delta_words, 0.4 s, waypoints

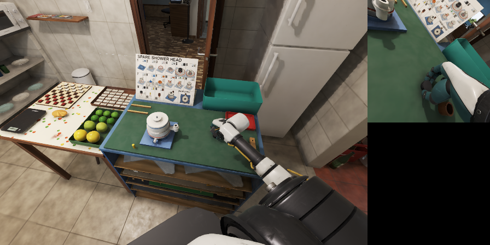R 178 670 528, -1 100 0, -33 0 94, 23, tips 15 26 124, 24 65 125, 6 64 125, -10 40 64, -21 39 58. Base. Camera 701, 0 73 68, 100 0 0

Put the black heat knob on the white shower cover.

R left 14 up 67 away 1 close 16t501515496i499493498m499493498r500500496l501500497 B500500500
